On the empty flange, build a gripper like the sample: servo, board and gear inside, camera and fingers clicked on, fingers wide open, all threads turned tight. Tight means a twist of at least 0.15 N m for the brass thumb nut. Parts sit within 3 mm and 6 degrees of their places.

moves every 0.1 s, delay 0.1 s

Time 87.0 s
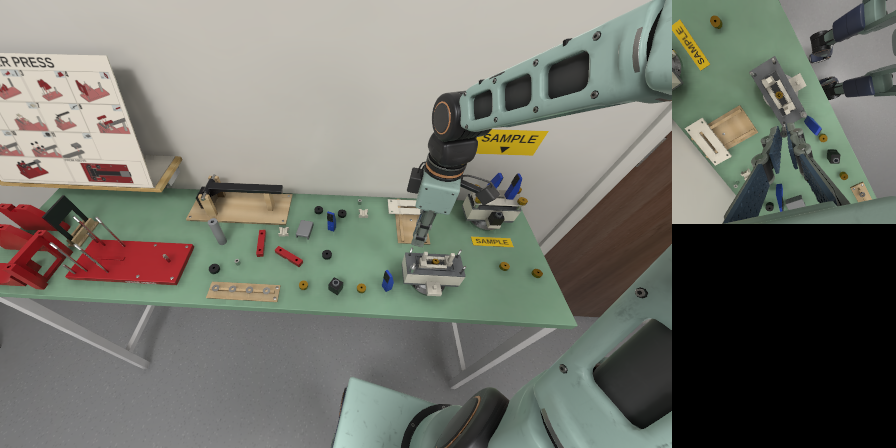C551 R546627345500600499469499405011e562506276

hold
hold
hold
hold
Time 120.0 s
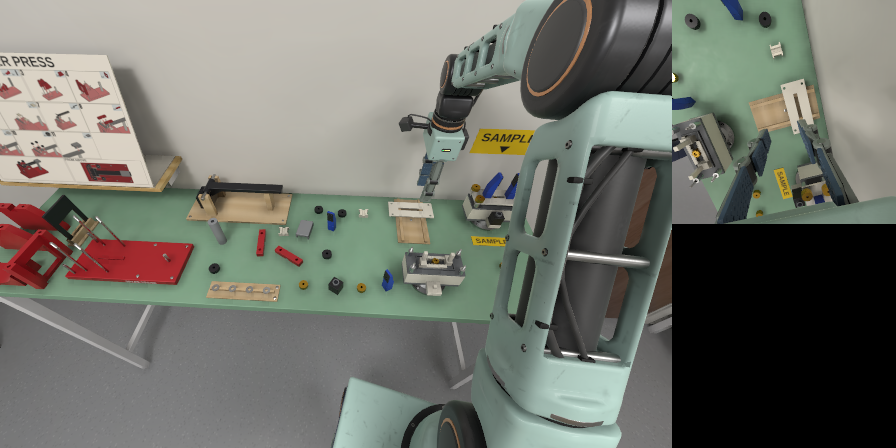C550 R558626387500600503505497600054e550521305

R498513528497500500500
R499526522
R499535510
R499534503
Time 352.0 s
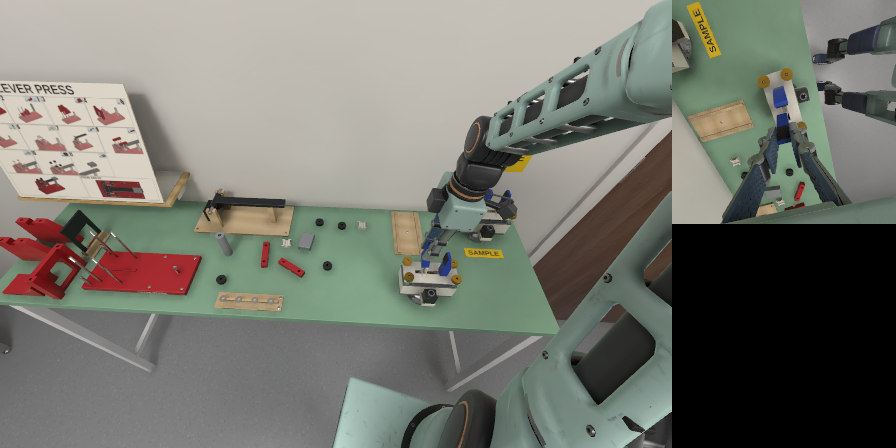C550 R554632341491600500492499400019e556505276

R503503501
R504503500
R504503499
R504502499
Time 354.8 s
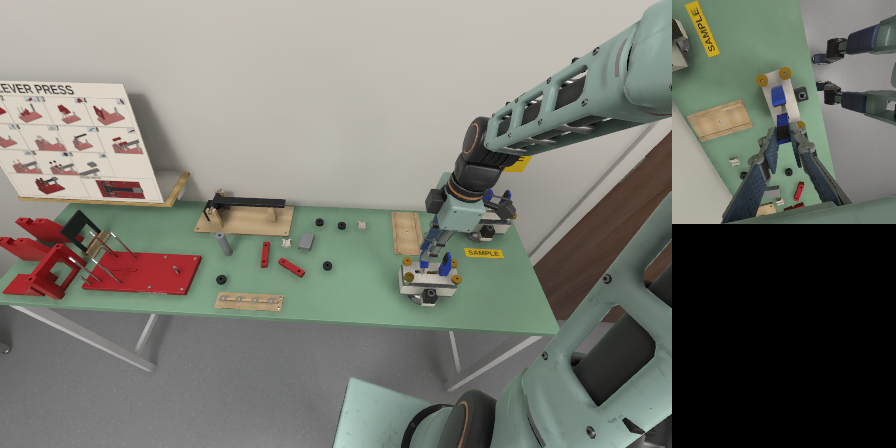C550 R553632341491600500492499400019e555505275

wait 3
R500502500
hold
R500503500
R500503501
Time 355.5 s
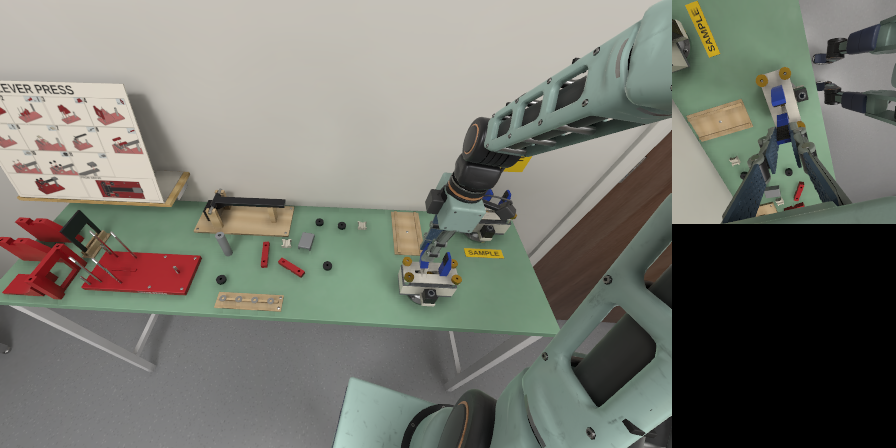C550 R553632341491600500492500400019e555505275

R501503502
R502503503
R502502503
R503503502
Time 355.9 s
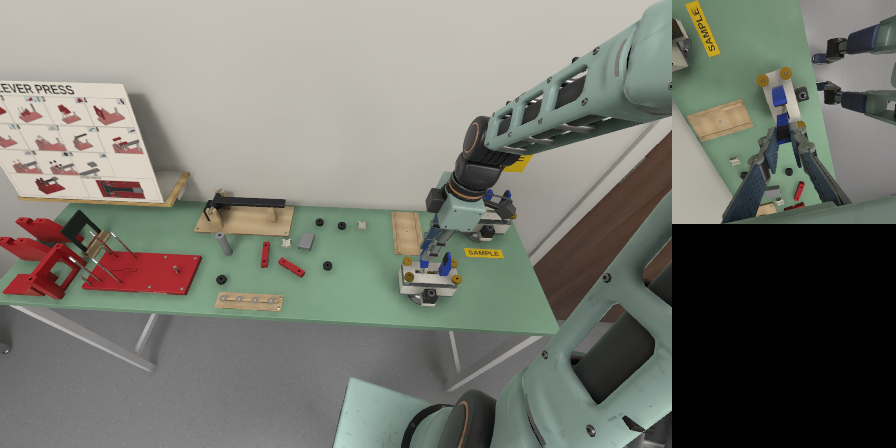C550 R554632341491600500492499400019e556505276

R503503502
R503502502
R503502501
R504502500
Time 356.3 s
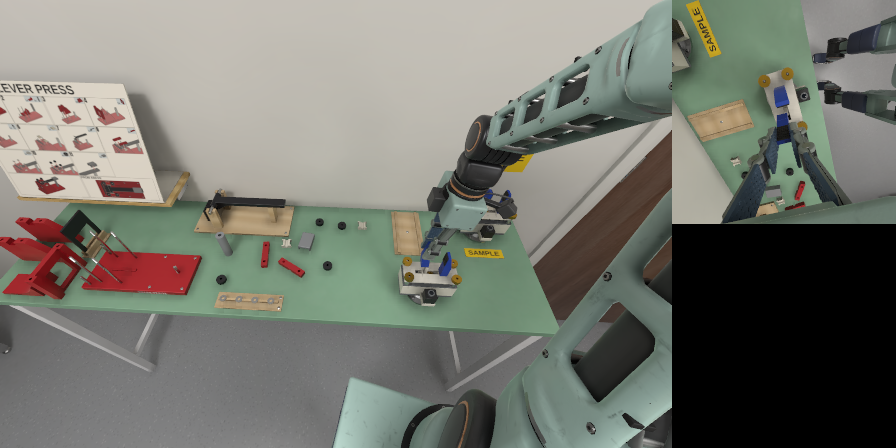C550 R554632342490600500492499400019e556505276

hold
R503503500
R503503499
R503503498
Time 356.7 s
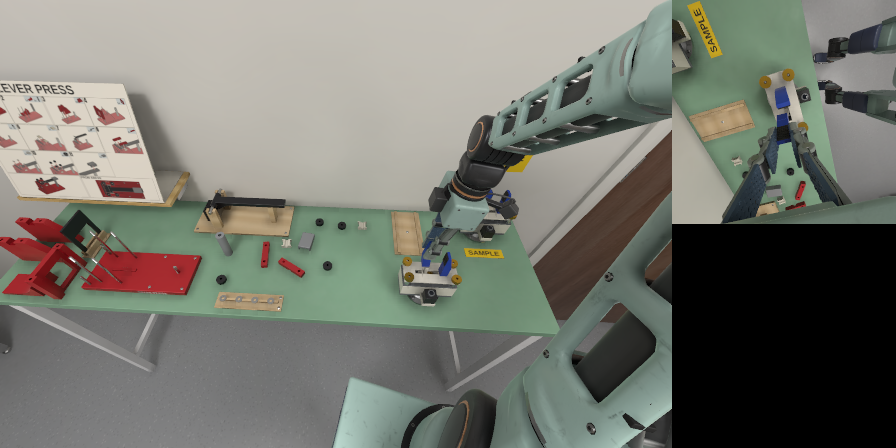C550 R555632342490600500492499400019e557505276

R503502497
R504502497
R503503498
R502503497
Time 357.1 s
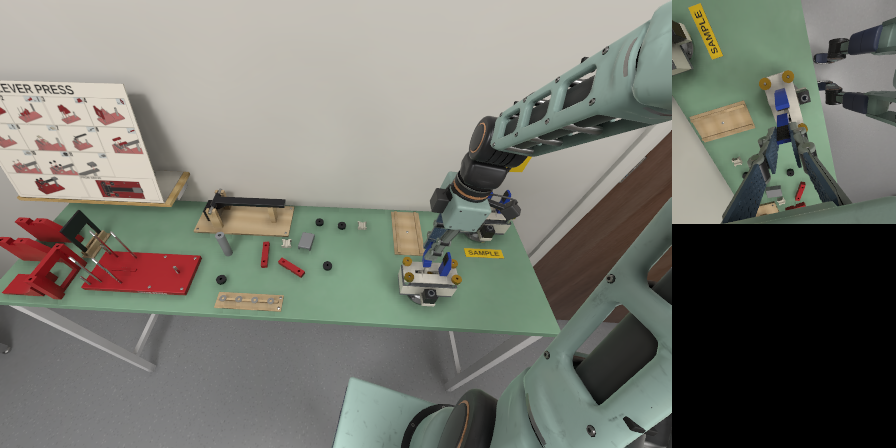C550 R556632341490600501492500400019e556505275

hold
R501503497
R501503496
R501503495
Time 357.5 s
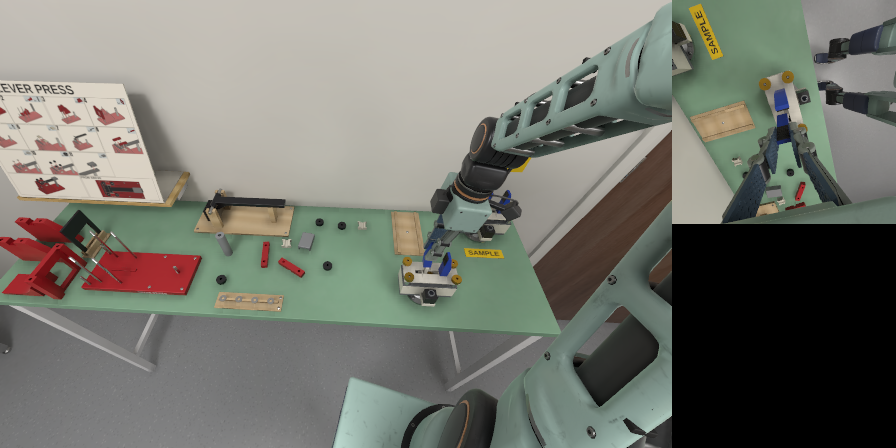C550 R556632341491600501492501400019e556504274

hold
R500503496
hold
hold
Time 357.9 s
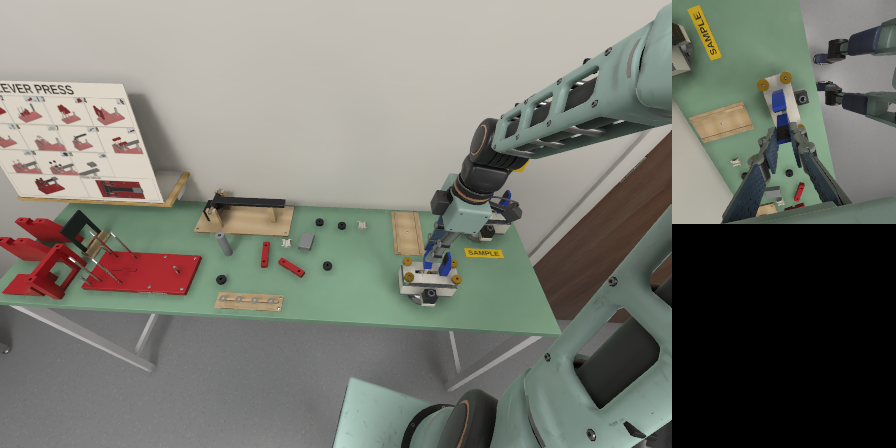C550 R556632340491600501492501400019e556504274

R499503497
R498503497
hold
R498502498
R497502498
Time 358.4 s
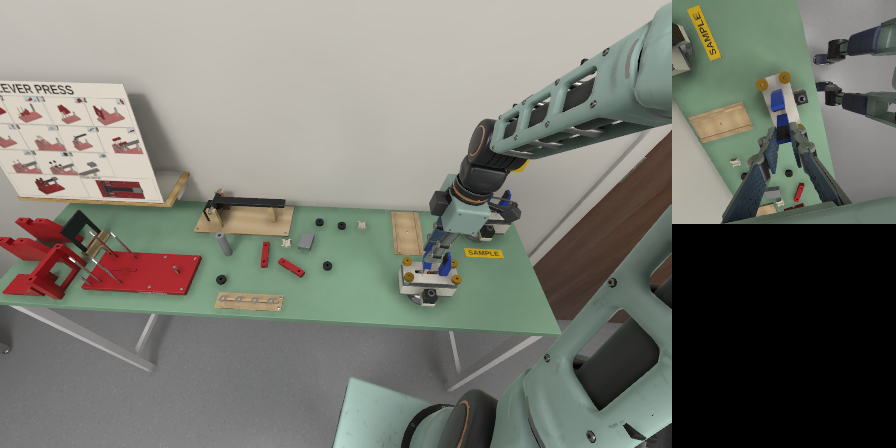C550 R555632340491600501492500400019e555504274

hold
R498503499
hold
hold
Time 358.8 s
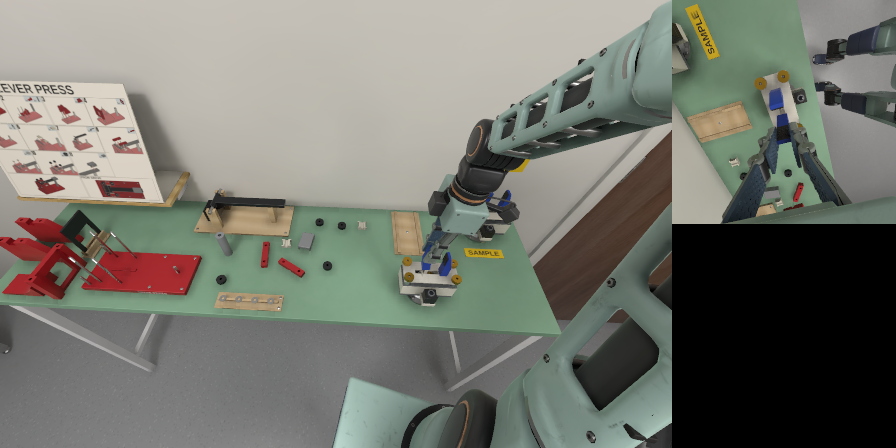C550 R554632339491600501492500400019e555504274

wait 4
R499503500
R498503501
R497503501
R497503501
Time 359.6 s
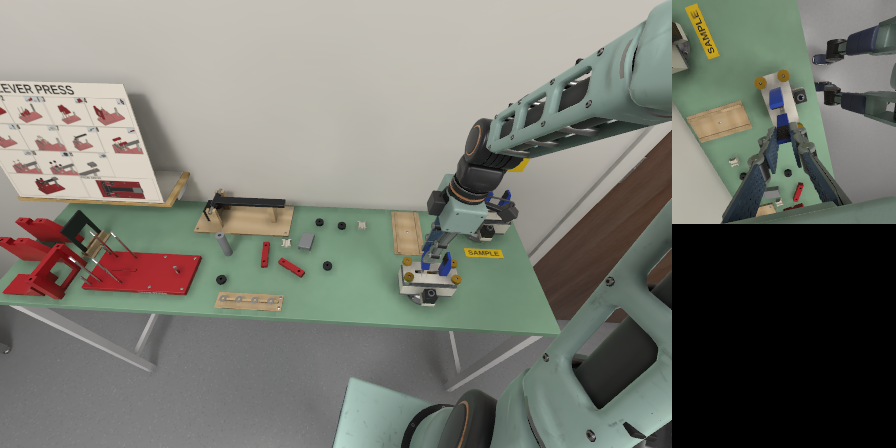C550 R554632340491600500492499400019e555504275

R498503501
R499503502
R499502502
R499502503
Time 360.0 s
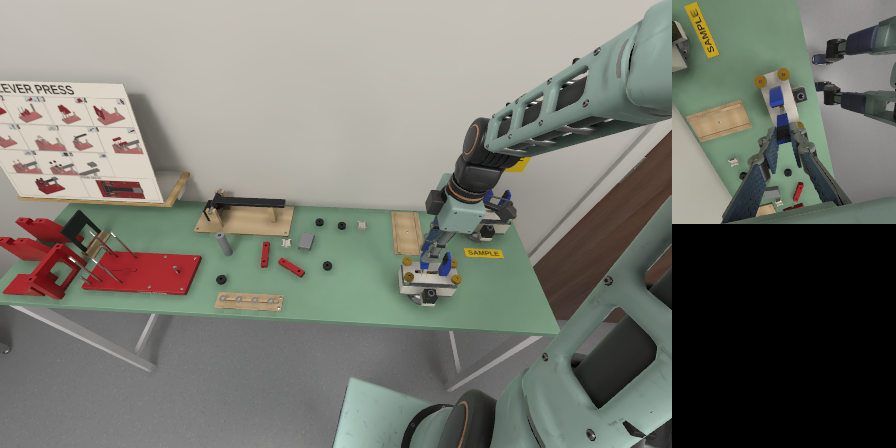C550 R553632340491600500492499400019e555504275

R499502503
hold
R500503500
hold
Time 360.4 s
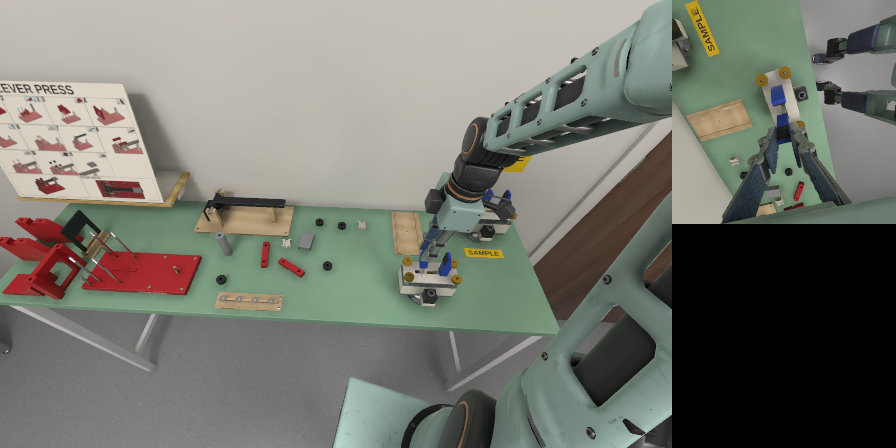C550 R553632341491600500492499400019e555505275

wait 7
R501502500
R501502501
R500503502
R501503502
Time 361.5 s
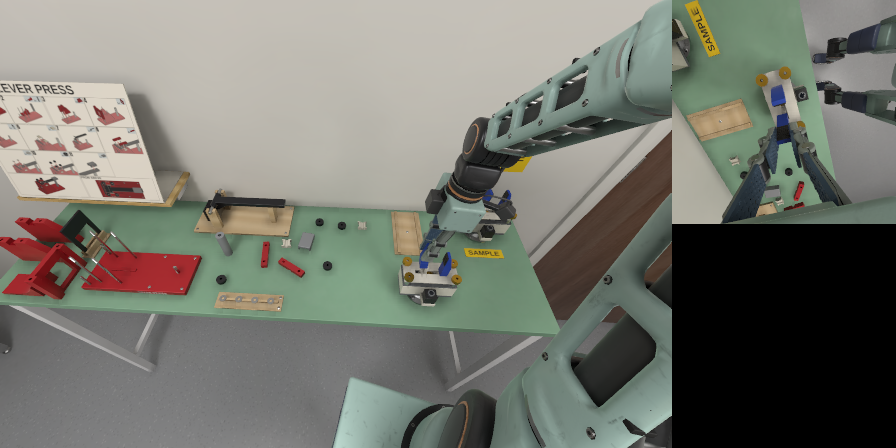C550 R553632341491600500492499400019e556505276

R501502503
hold
R502503502
R502503502
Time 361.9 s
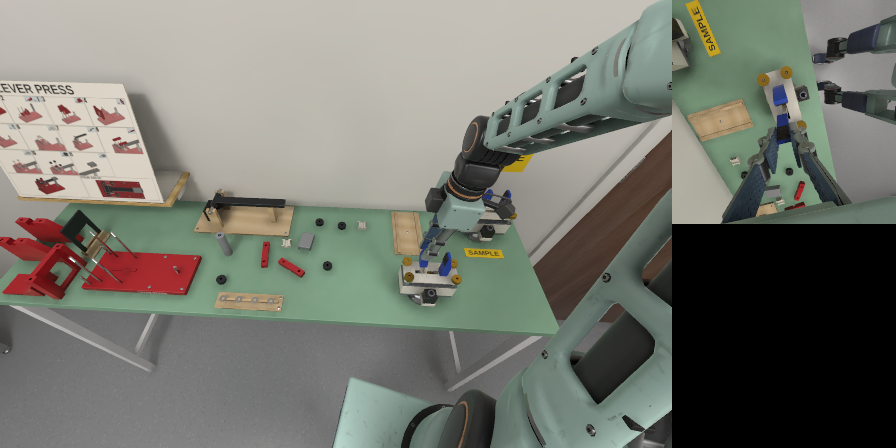C550 R553632341491600500492499400019e556505276

R503502502
R503502502
R503502502
R503503502
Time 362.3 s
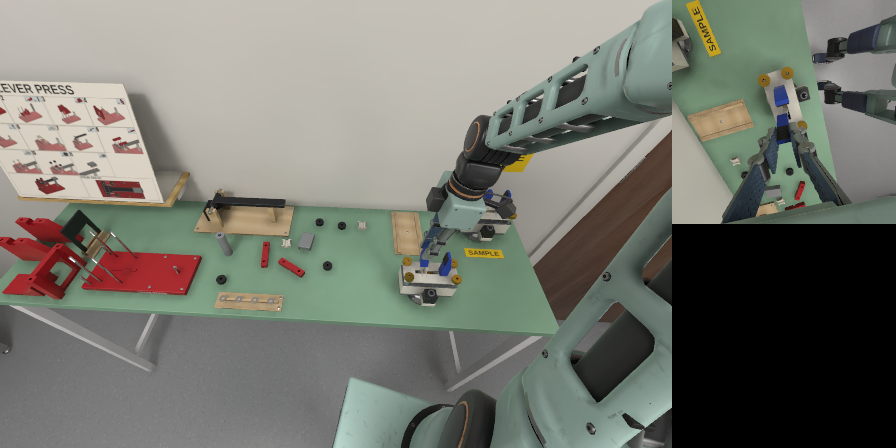C550 R554632342490600500492499400019e556505277

R504502501
hold
R504502501
R505503501
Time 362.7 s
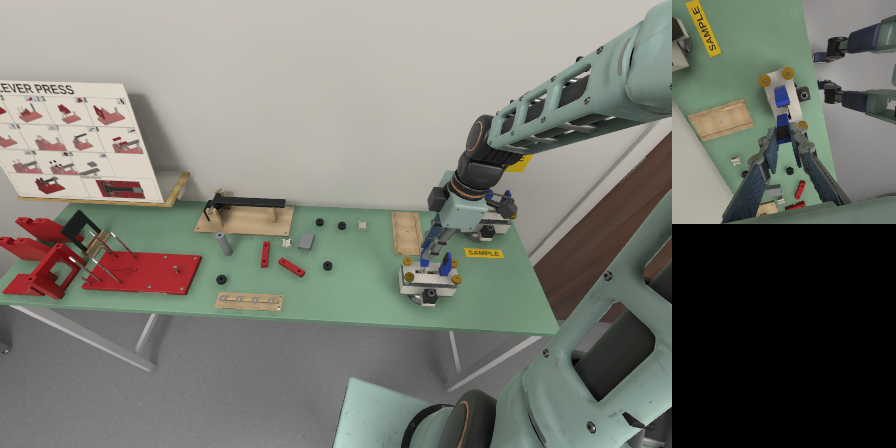C550 R554632342490599500492499400019e557505276

R506502500
R506502500
hold
R502503499
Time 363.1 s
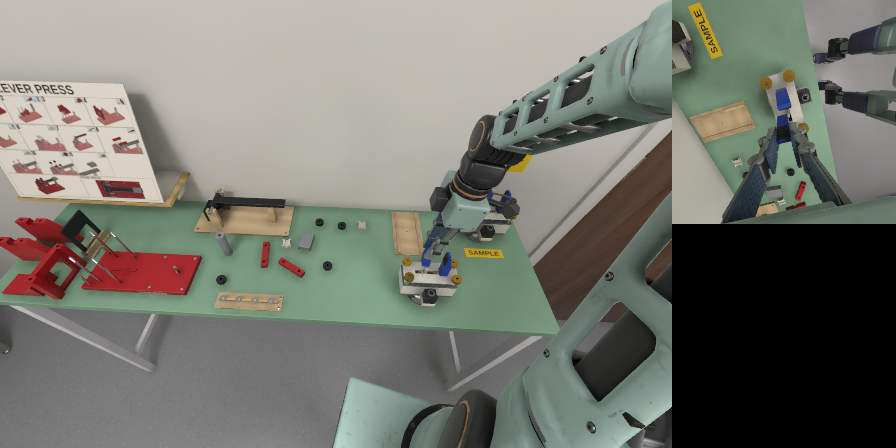C550 R555632342490599500492499400019e557505276

R502502498
hold
R501503497
R501503497
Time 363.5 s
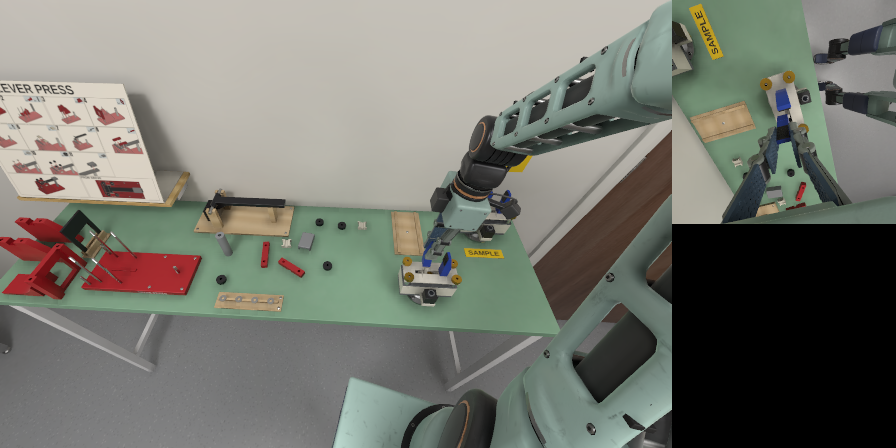C550 R556632342490600501492500400019e556505276

hold
R502502496
R501503495
hold
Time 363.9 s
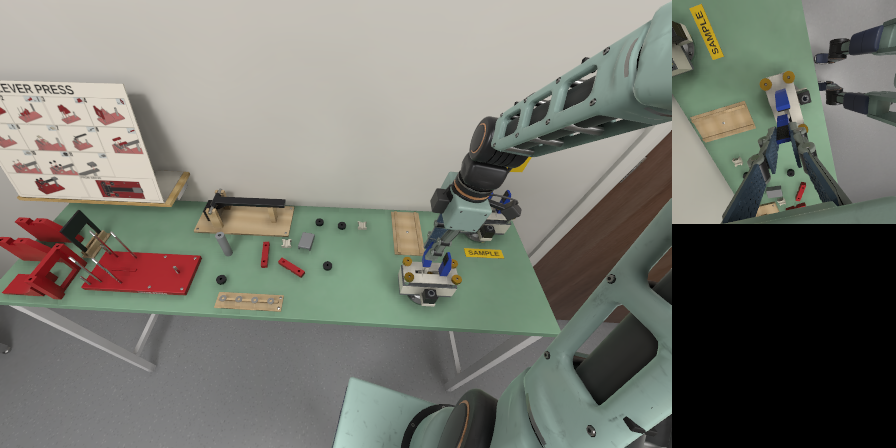C550 R556632341491600501492500400019e556505275

R500503497
R501503497
hold
hold
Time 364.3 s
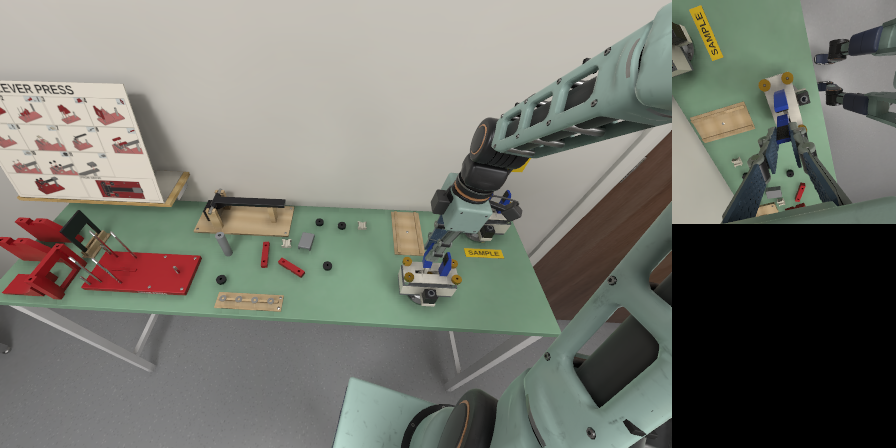C550 R556632340491600501492501400019e556504274

hold
R500497499
R500495497499500500500
R500493498500499502500
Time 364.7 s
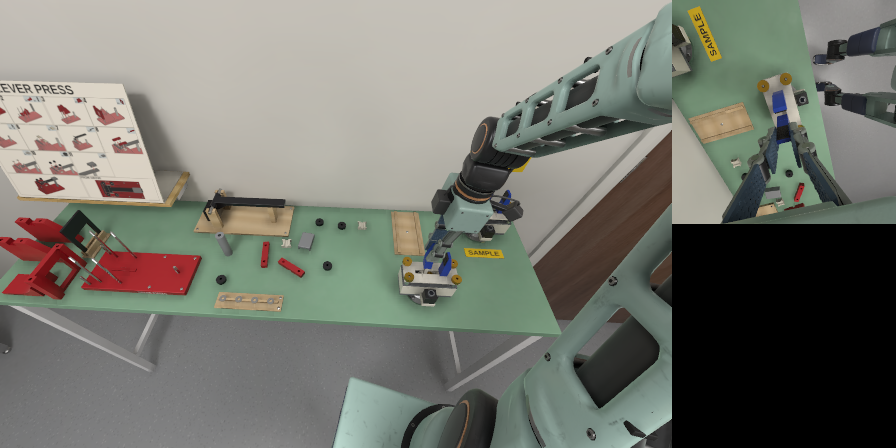C551 R556631340491600500492500400019e555504274

R500492497500499505500
R500492496500499506500
R500494496500498506500
hold
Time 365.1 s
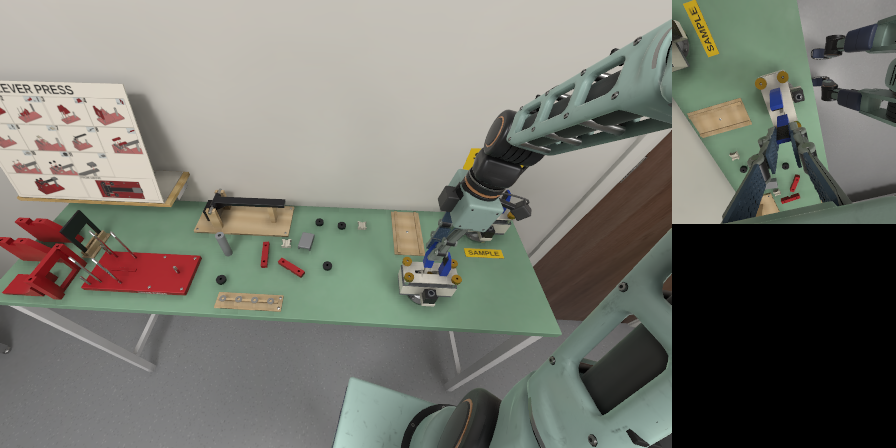C550 R556628338484599500493499400019e556504272

hold
hold
R501501500
R503503501
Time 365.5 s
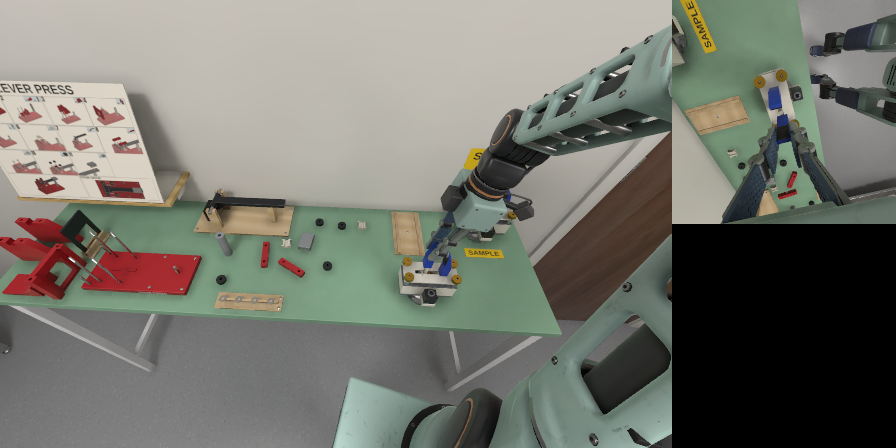C550 R556628338482598500495499400019e557504271

R503505501
R503505501
R503505501501501500500
R502505501
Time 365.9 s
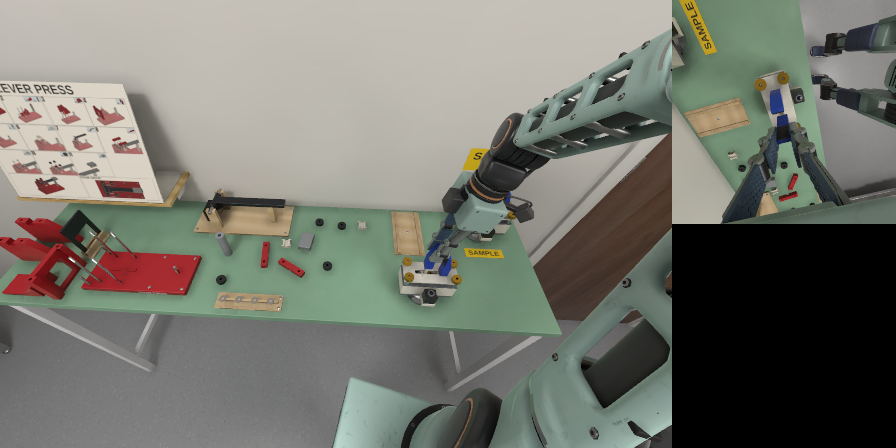C550 R557630339482598501494499400019e558504273

R502505500
R501505500
R500506500
R500506500
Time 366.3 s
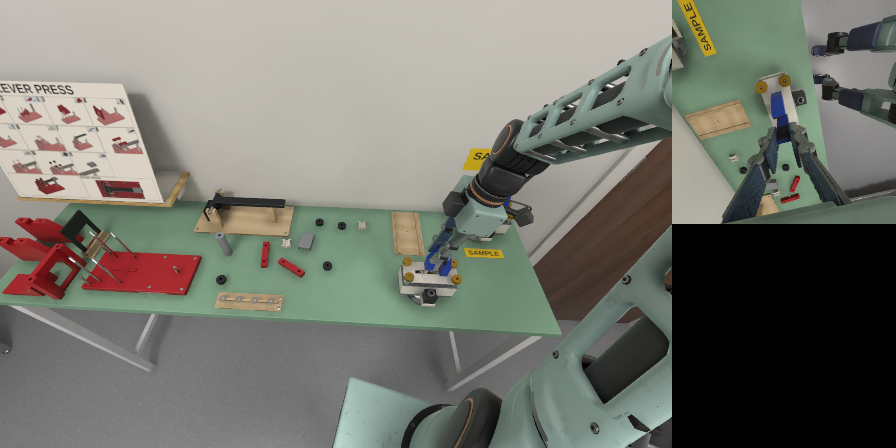C550 R558632339482598501494500400019e559505274

R500500500
hold
hold
hold
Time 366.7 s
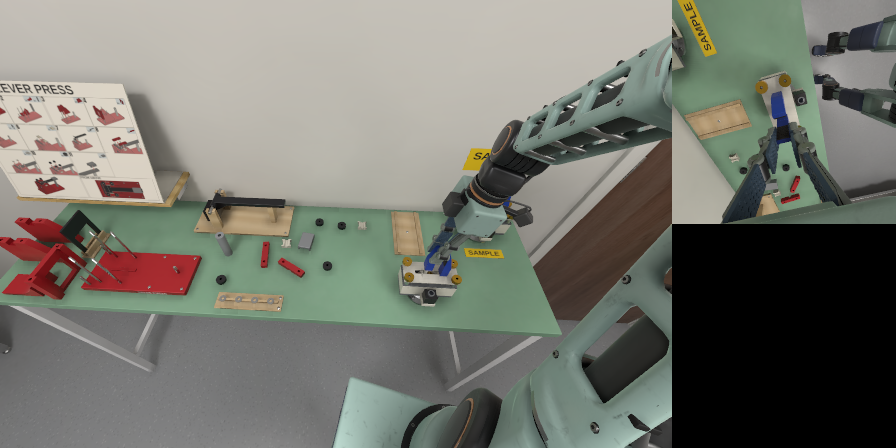C550 R558632339482598501494500400019e559505274

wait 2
R500499500
R500498500
hold
R499500500
